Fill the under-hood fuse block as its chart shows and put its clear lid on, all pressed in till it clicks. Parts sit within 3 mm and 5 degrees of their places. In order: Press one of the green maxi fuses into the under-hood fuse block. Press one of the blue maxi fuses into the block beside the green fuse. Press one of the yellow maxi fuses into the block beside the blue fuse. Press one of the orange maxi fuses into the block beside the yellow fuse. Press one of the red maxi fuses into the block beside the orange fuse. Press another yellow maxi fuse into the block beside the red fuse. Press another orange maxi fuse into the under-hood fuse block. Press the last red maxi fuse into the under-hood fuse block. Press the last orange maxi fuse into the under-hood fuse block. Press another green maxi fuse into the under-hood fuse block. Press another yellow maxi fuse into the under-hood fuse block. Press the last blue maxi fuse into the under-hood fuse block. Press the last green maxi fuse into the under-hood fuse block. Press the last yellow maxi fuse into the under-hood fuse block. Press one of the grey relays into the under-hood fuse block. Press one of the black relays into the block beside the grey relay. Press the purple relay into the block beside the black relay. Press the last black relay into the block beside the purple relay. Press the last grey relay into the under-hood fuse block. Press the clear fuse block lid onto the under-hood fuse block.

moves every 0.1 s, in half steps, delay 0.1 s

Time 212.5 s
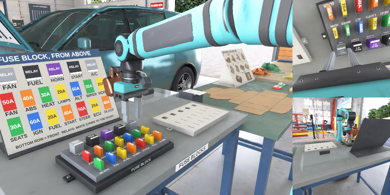C517 R490574427500600500431500428037

R560462570500528500500
R567478583500534500500
R571490586501538499500
R572494588501542498500
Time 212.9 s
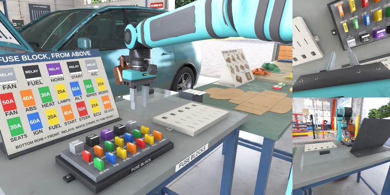C517 R498567436499600500423499436037

R574496588501544498500
R574496587501546498500
R572498588500548500500
R569498590500550500500
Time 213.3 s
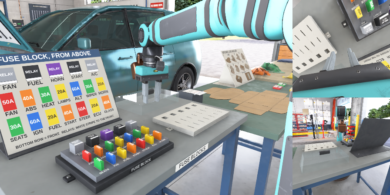C517 R509566450500600500411500455037

R565498593500552500500
R562498596503552499500
R556498598502552499500
R549498601502552498500
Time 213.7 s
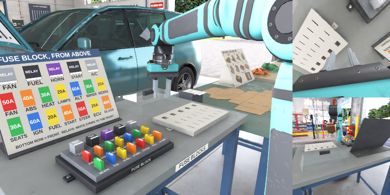C517 R519566464499600499402499481037

R541498604500550498500
R532498606500550500500
R521498608500548500500
R508498610502546500500
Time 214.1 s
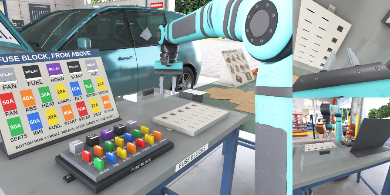C517 R525566480500600500400500508037

R498498611502542500500
R490498610502540500500
R486500603500538500500
R484500593500534500500
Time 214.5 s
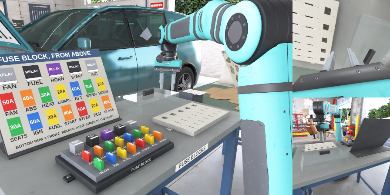C517 R526566498500600500405500531037

R486502576
R489504559
R492506539
R496506524
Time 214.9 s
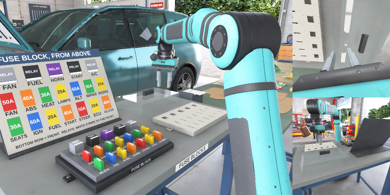C517 R524567511500600500410500544037

R496504511
hold
hold
hold
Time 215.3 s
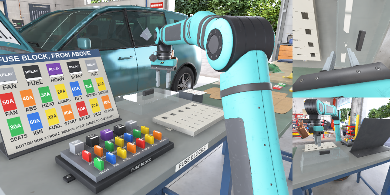C517 R523568514500600500410500545037

hold
R486496503500508500500
R470496506500516500500
R445496515500524500500
R429498520500528500500
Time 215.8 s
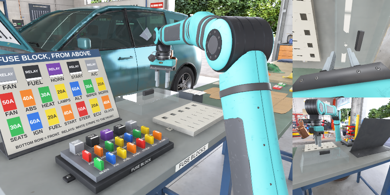C517 R521568515500600500412500547037

R426498520500530500500
R431498518500530500500
R449498513500530500500
R463496508500526500500
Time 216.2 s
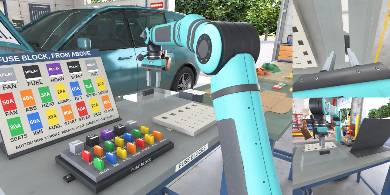C517 R511569518500600500420500560037

R480496504501518502500
hold
hold
R500496497
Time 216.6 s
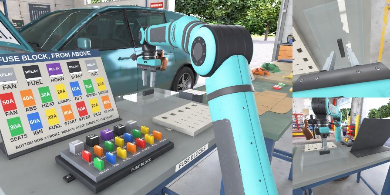C517 R506569519500600500427500569037

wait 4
R500496497
hold
hold
R500518497
R501538499500502500500
R501548499
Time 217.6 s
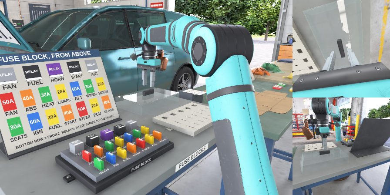C517 R506569519499600500428499569037

R501544499
R501530499
R501518496
hold
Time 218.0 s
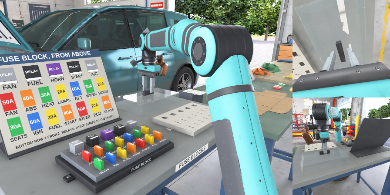C517 R506576520500600500428500570037

R500502497
hold
R501498499501500499462
hold
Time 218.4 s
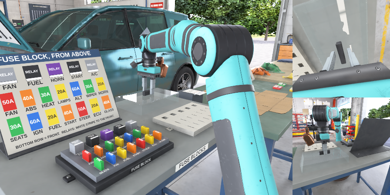C517 R506577519500600500428500570037

hold
R500496497500500500500
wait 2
R500492497
R500478497
R500462497
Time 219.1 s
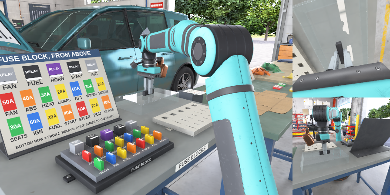C517 R506578520500600500428500570015

R503438494
R509420489
R529408467
R550408443
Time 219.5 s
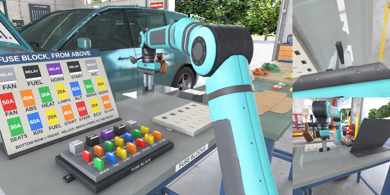C517 R506571519500600500428500570015

R572428416
R586452400
R594476390
R597488384
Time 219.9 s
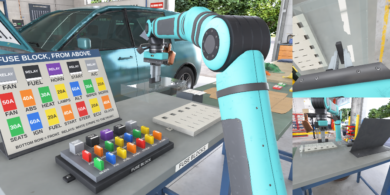C517 R515560509500600500428500570015

R591494378
R583494373
R564496365
R543496358
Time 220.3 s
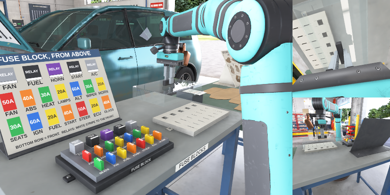C517 R529559492500600500428499570015

R514496353
R488496353
R461494357
R440496363
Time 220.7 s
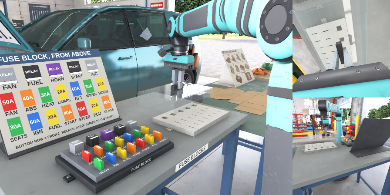C517 R534559470500600501428500570015

R424496370
R414496377
R408496380
R406494380
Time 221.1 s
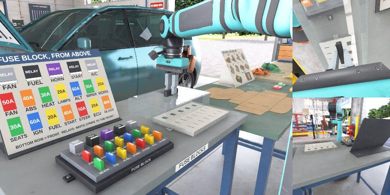C517 R524559450500600501428500570015

R404494381
R406494380
R404496381
R404496381499498501500
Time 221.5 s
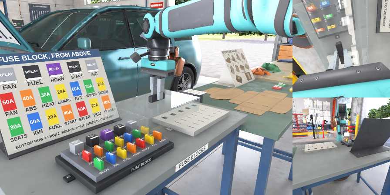C517 R509559433500600501428500570015

R404496381
R406496383
R411498391
R420500402
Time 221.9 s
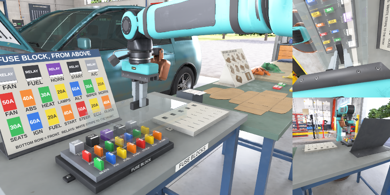C517 R495559415500600500428500569015

R435512421
R450522440
R467532460
R479534476
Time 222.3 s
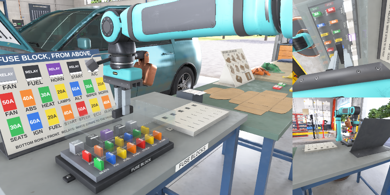C517 R484561402500600500428500569015

R490530487
R496522493
R500512497
hold
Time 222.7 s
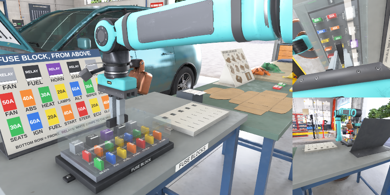C517 R481566399500600500428500569015

hold
hold
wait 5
R503500500
R503504500
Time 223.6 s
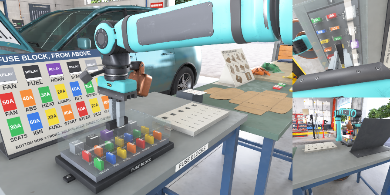C517 R481567399500600500428500569015

R503512500
R503516500
R503520500
R503520500
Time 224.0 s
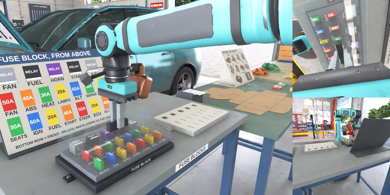C517 R482569399500600500428500569015

R501524499
R501526499
R501530499
R503538500
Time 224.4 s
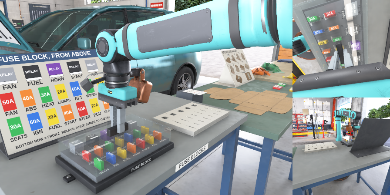C517 R482572399500600500428500569015

R501540499
R503538500
hold
R503534500
R503514500
R503494500
R503488500
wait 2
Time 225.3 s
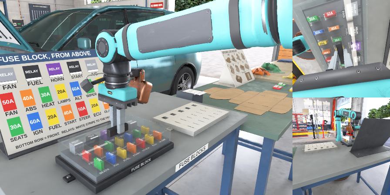C517 R482572399500600500428500569015

hold
hold
R503490500500500500523
hold
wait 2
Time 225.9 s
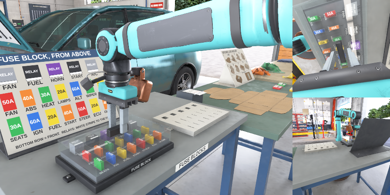C517 R482571399500600500428499569038

R501498499
hold
R501486499
R501470499
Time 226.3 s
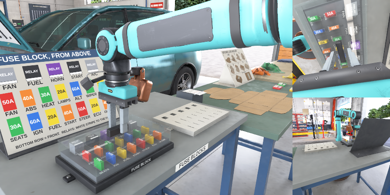C517 R482571399500600500428500569038

R504446496
R509420492
R522400479500500500532
R539388463
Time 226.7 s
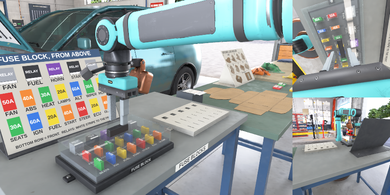C517 R482563398500600500428500569038

R552390448
R559400441
R556422446
R545442457
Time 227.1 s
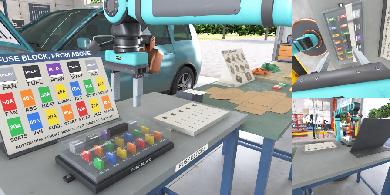C517 R490547391500600500428499569070

R530462471
R517480483
hold
hold
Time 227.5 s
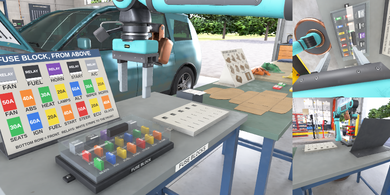C517 R494542387500600500428500569070

hold
hold
hold
hold
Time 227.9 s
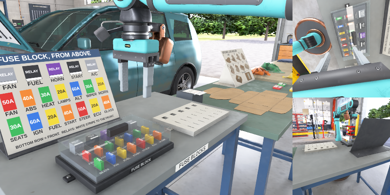C517 R494542387500600500428500569070

hold
hold
hold
hold
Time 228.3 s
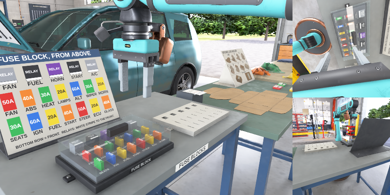C517 R494542387500600500428500569070

done
